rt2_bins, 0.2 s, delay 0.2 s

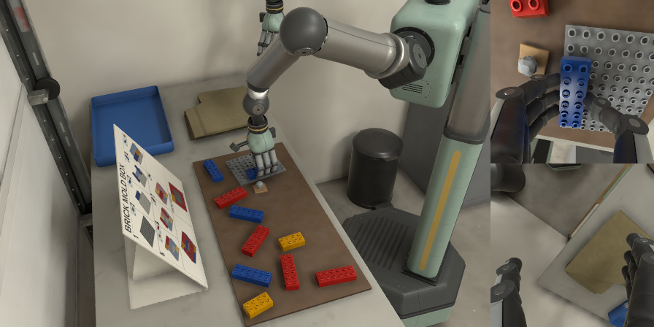R 559 24 233, 0 0 -100, 0 100 0, 126, tips 0 -75 145, 23 74 147, 0 74 147, -23 74 147. L 397 417 41, -4 0 -100, 83 -55 -4, 25, tips 0 22 144, 23 -21 146, 0 -21 146, -23 -21 146. Base. Camera -160 1326 938, 43 -64 -64, -85 -52 -6

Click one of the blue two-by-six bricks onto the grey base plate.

0 128 128 128 128 128 128 0 128 128 128 128 128 128 128 128 128 128 128 128 127 128 128 128 128 128 234 128 128 128 128 128 128 128 128 128 128 128 128 128 128 128
